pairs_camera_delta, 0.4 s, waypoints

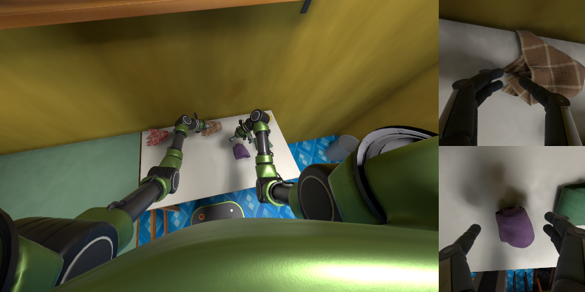R 130 -24 918, 0 46 89, 98 -17 9, 108, tips 0 -63 146, 12 62 147, -12 62 147. L -124 -116 1021, 2 11 99, 97 -24 1, 25, tips 0 20 144, 12 -22 146, -12 -22 146. Base. Head -11 63. Camera 900, 0 -45 -89

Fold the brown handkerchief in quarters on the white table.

R: position x=-1 y=+0 z=+0 grip=+1 thumb thumb_x=+0 thumb_y=+0 thumb_z=+0 index index_x=+0 index_y=+0 index_z=+0 middle middle_x=+0 middle_y=+0 middle_z=+0 | L: position x=+0 y=+6 z=+13 rotation rx=+1.9 ry=-1.4 rz=+2.4 grip=+5 thumb thumb_x=+0 thumb_y=+4 thumb_z=+1 index index_x=+0 index_y=+0 index_z=+0 middle middle_x=+0 middle_y=-1 middle_z=+0 | base forward=+0 left=+1 turn_left=+0.0 | head pan=-1.0 tilt=-0.2
